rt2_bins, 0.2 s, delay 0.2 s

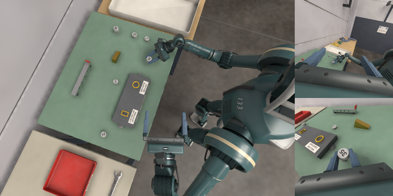R 595 -11 62, 44 72 -53, 85 -52 0, 31. L 308 271 462, 58 -81 -7, -81 -58 -2, 110. Base. Camera 307 365 1027, 15 -18 -97, -78 -62 0

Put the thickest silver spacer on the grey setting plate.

0 122 161 132 128 129 139 207 128 128 128 128 128 128 0 128 128 128
